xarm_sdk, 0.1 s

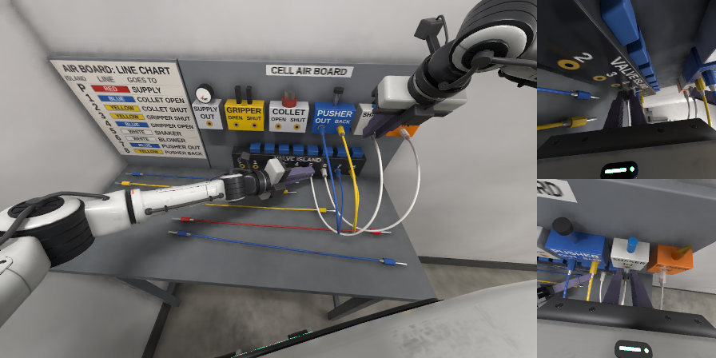R 478 -368 226, 51 -16 -84, -30 -95 -1, 20. L 523 -237 66, 27 -92 -29, -10 -32 94, 13. Base. Head -13 47. Camera 148 -19 485, 66 -16 -73, -23 -97 0
right.set_servo_cartesian([478.2, -368.2, 226.3, -179.6, -32.4, -17.7])
right.set_gripper_position(134)
left.set_servo_cartesian([523.1, -237.3, 65.9, 106.9, -10.4, 13.4])
left.set_gripper_position(89)
base.move(0.0, 0.0, 0.0)
head.move(-13.3, 47.1)

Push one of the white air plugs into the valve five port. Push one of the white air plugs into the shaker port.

right.set_servo_cartesian([478.0, -367.8, 226.4, -179.6, -32.3, -17.6])
left.set_servo_cartesian([521.6, -235.6, 66.1, 106.9, -10.4, 13.5])
left.set_gripper_position(0)
base.move(0.1, 0.0, 0.0)
